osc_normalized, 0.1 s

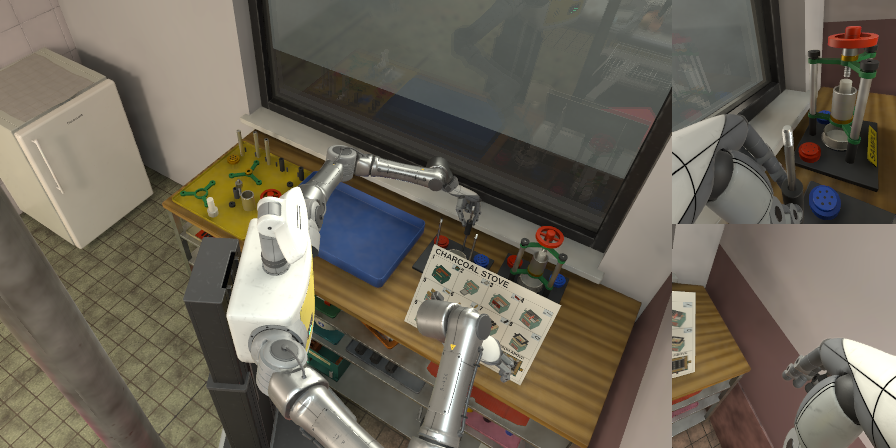R 533 -176 1255, 0 0 -100, 100 0 0, 104, tips 9 -10 133, 25 112 135, 6 113 135, -11 113 131. L 634 566 945, 12 -47 -88, -97 -25 0, 8, tips 16 -33 134, 17 -64 135, 7 -49 67, -11 -47 60. Base. Camera 273 -809 2407, -6 67 -74, 100 8 -1

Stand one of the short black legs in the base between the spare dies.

[0.000, 0.000, 0.000, 0.000, 0.000, 0.000, -1.00, 0.000, 0.000, 0.000, 0.000, 0.000, 0.000, 0.000, 0.000, 0.000, 0.000, 0.000, 0.000, 0.000, 0.002, -0.107, 0.000, 0.000, 0.000, 1.00, 0.000, -0.016, 0.000, 0.002, 0.011, -0.009, 0.000, 0.000, 0.000, 0.000, 0.000, 0.000, 0.000, 0.000, 0.000]
